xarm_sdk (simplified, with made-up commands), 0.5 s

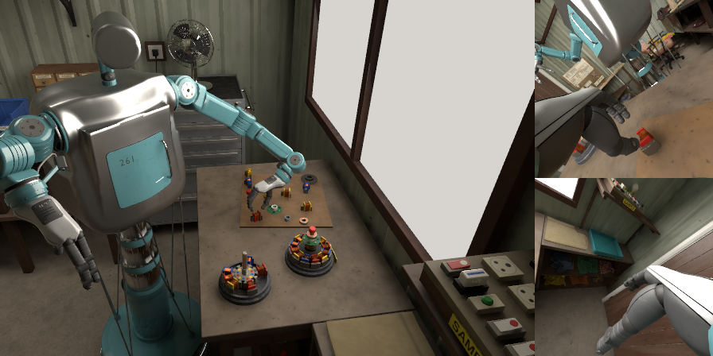R 451 -374 437, 0 0 -100, 100 0 0, 96, tips 15 -12 123, 21 106 124, 4 106 125. L 301 349 81, -10 -28 -95, 33 90 -30, 39, tips 15 -20 124, 24 -73 125, 7 -74 126. Base. Camera 1038 -567 960, -51 67 -54, 79 62 2
right.set_servo_cartesian([450.9, -374.4, 437.3, 179.9, -0.1, 90.1])
right.set_gripper_position(850)
right.move_thumb(15.0, -12.0, 123.1)
right.move_index(21.2, 105.6, 124.3)
right.move_middle(4.0, 106.3, 125.3)
left.set_servo_cartesian([301.3, 348.8, 81.2, -162.4, 0.0, 160.0])
left.set_gripper_position(342)
left.move_thumb(14.7, -20.2, 124.2)
left.move_index(23.6, -73.4, 125.3)
left.move_middle(6.6, -74.1, 125.8)
base.move(0.0, 0.0, 0.0)

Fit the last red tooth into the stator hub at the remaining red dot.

right.set_servo_cartesian([451.0, -374.5, 437.3, 179.9, 0.0, 90.0])
left.set_servo_cartesian([297.3, 357.9, 77.3, -161.9, -0.1, 160.0])
left.set_gripper_position(343)
left.move_thumb(14.8, -19.9, 124.2)
left.move_index(23.5, -73.3, 125.3)
base.move(-0.1, 0.1, 0.0)
